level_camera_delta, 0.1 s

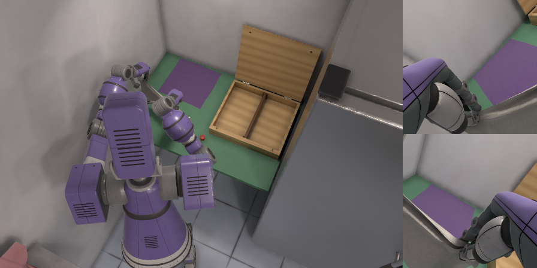R -160 1457 963, -3 98 17, 46 -14 88, 0, tips 15 37 126, 24 51 126, 5 51 127, -10 43 56. L -309 1457 1109, -3 99 14, -60 10 -80, 0, tips 16 -40 123, 24 -51 125, 7 -51 124, -10 -43 56. Base. Camera 1687, -2 88 48, 100 2 0

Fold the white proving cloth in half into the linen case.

R501500499500500500500t502519494i497492497m500490495r500500500 L500501500500500500501t501491497i498505498m499503499r500500500 B500500500
